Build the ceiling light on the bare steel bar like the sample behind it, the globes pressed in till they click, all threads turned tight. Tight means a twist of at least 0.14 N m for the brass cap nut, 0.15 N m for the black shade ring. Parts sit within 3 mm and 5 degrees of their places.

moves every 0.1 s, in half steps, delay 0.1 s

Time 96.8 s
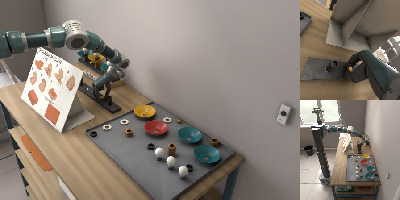C531 R446686566500600500405500470011t515535623i524559625m505563626r490540559l479540554e426590528

Rt502522491i498490496m501486493r500501498l500501498
R499498499500502500500t502524490i497489496m500485493r500501498
R497498497499510499500t501518493i498492497m499487494l500501499
R497500497499518499500r500501499l500501499
R497500497500530500500r500502499
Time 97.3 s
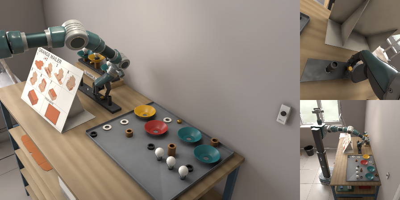C531 R446686566500600499403500476012t514534623i524559625m505563625r490542556l478541551e426589528

R499500499500542500500t503523490i498490496m500485493
R499500499501548499500t504527488i497489496m500483492
R499500499501548499500t504530486i497489496m500481491
R499498499499546499500e504486487
R499498499499544499500t504530485m499479490
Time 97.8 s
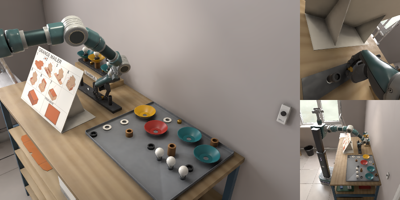C531 R446686565500600500401500512008t514536623i523554623m506564625r490543556l478542551e426585526

R499500499500538500500t505530486
R499500499500526500500t507529487i499495498m499480491
R497500500499514499500t509527488i500499500m500480492
Rt509525489i501504502m500480492
Rt509522491i501506502m499481492
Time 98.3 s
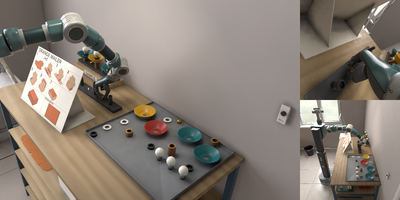C531 R446686565499600500406500535002t517540622i522550622m506565626r490543556l478542551e427580523

Rt500512495i500499499m499483493
Rt498508497m499488495
Rt499501500i499494498m500499500r500500501l500500501
R497496497t499491503i500502500m500507502r500498504l501498503
R497496497t498480505i500511501m500515504r500497508l501497505
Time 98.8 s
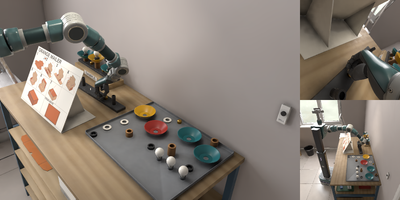C531 R446686566500600499406500535000t517548619i523556624m506553622r490543556l478542551e427581523

Rt498477505i501513501m500516503r500498505l501498507
Rt497477504i500510501m500511502r500499503
Rt497484502r500500502
Rt498492500l500500502
Rt499499500r500500502
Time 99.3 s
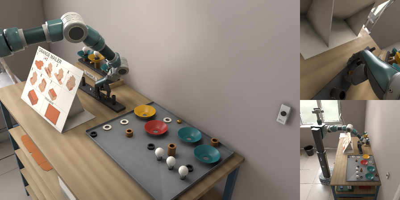C531 R446686565500600499406500535033t515521625i523569625m506569625r490540563l479539558e427580523

Rt500502500r500500502
R499490499t501504500r500500502
R499476499
R500452494500498500500
R501426487500492500500
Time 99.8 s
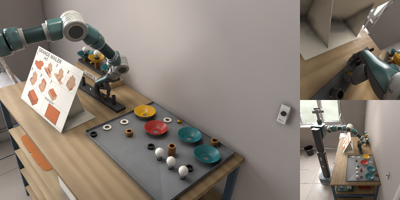C531 R446683565500600499406500535031t515523624i523569625m506569625r490540566l478539560e427579523

R508420466499480501500t500504500i500499500m500499500
R517434442496466501500t501512497i500495499m500495498r500500498l500500498
R525458419492454503500t500506499i500498500m500498500r499500500l501500500
R532474403490444502500t500498500i500501500m500500501
R536484396489438500500r500500501l500500501
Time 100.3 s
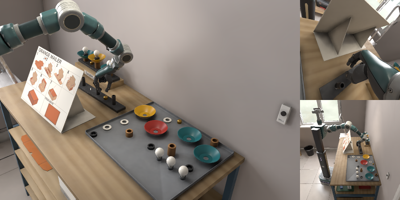C531 R451667552499600495400500508020t516532623i523566625m506566624r490540565l479539559e426568519

R541484397489434497500
R545486407487432496500
R551488421487430496500
R555492437489430495500
R560494447490430493500
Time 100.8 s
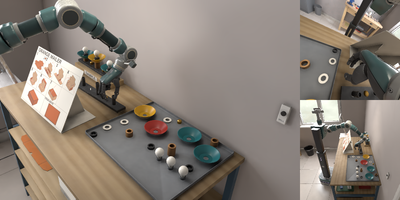C531 R464663528507599487414500449027t515526624i523568625m506568626r490540566l478539560e425565519

R564494456491430492500
R567494465491430489500e499498501
R570496473493430487500
R573500482496430487500
R578504492497428489500
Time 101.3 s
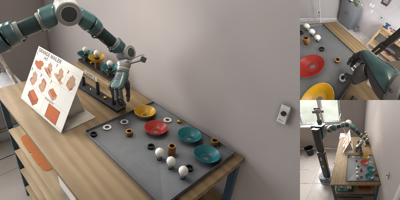C531 R482662518523597490460500408027t515526624i523568625m506568626r490540566l478539560e423563520

R582508501498428487500
R587514514500430486500
R591520527501430487500
R595524539504432487500
R597528549505434489500
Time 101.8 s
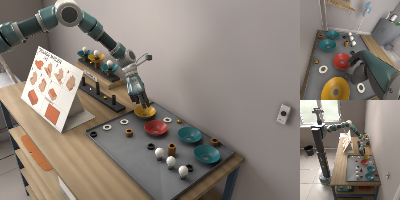C531 R506665522534594507522499402027t515526624i523568625m506568626r490540566l478539560e424565521

R590528551507440490500
R580524547507448490500
R559516537506460491500
R537510528504472493500
R517504517504484496500
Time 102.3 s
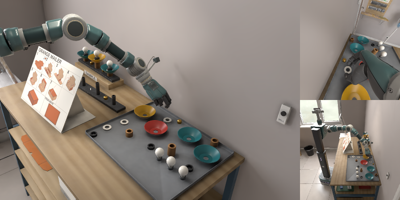C531 R527671533533591526563500422027t515526624i523568625m506568626r490540566l478539560e427579522

hold
hold
hold
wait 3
R490496502
hold
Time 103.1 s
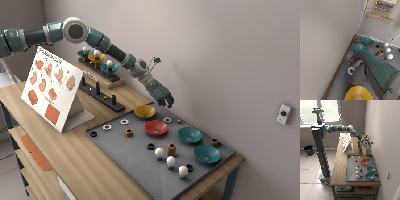C531 R529671535533590529566500425027t515526624i523568625m506568626r490540566l478539560e428582522

hold
hold
B498500500
B490498500
B477494500
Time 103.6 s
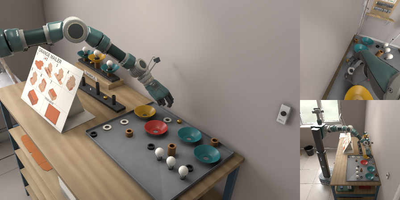C531 R529671535533590529566500425027t515526624i523568625m506568626r490540566l478539560e428582522

R497500494500500500500 B465490500
B460489500
B463491500
B474494500
R487492504
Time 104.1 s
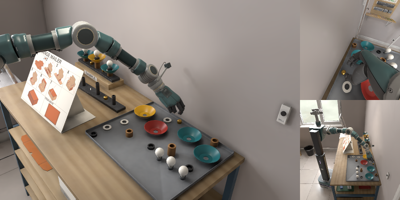C531 R542672520532590529566501425027t515526624i523568625m506568626r490540566l478539560e439582509

hold
hold
hold
hold
hold
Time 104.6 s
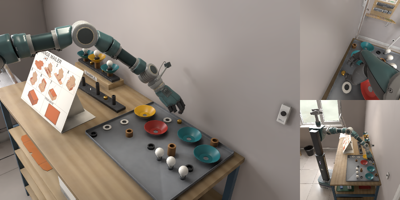C531 R541671521533590529566500425027t515526624i523568625m506568626r490540566l478539560e440582508

hold
hold
hold
R492504500
R491512497
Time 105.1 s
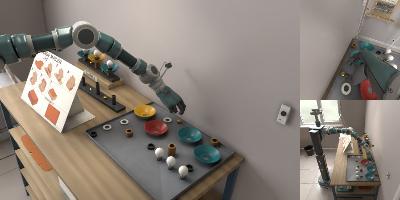C531 R541671520533590529566500425027t515526624i523568625m506568626r490540566l478539560e440582507

R490524496
R490532496
R490530496
R490518499
hold
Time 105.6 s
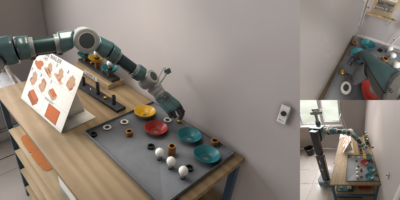C531 R541678520533590529566500425027t515526624i523568625m506568626r490540566l478539560e440587509

hold
R493498499
R493498499
hold
hold
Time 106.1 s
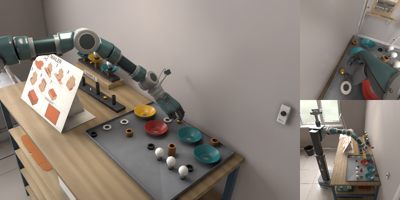C531 R541679520533590529566500425027t515526624i523568625m506568626r490540566l478539560e440589509

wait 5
R490496499
hold
hold
hold
hold
R490496502 B499500500
R486496506 B497499500
